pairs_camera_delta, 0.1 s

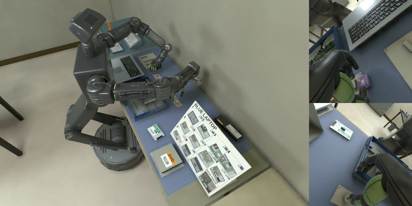R 148 -38 1119, 2 64 77, -90 35 -27, 56, tips 15 11 124, 24 82 126, 6 83 125, -10 40 66, -22 39 60. L 7 -270 1406, 2 65 76, 89 -36 28, 27, tips 16 -18 106, 16 -76 108, 6 -44 74, -10 -40 66, -22 -40 59. Base. Camera 1737, -2 -64 -77

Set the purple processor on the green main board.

R: position x=+0 y=+0 z=+0 grip=+1 thumb thumb_x=+0 thumb_y=+0 thumb_z=+0 index index_x=+0 index_y=+1 index_z=+0 middle middle_x=+0 middle_y=+0 middle_z=+0 ring ring_x=+0 ring_y=+0 ring_z=-1 little little_x=+0 little_y=+0 little_z=+0 | L: position x=+0 y=+3 z=+3 rotation rx=+0.0 ry=+0.1 rz=+0.1 grip=-1 thumb thumb_x=+0 thumb_y=+0 thumb_z=+0 index index_x=+0 index_y=+0 index_z=+0 middle middle_x=+0 middle_y=+0 middle_z=+0 ring ring_x=+0 ring_y=+0 ring_z=+0 little little_x=+0 little_y=+0 little_z=+0 | base forward=+0 left=+0 turn_left=+0.0
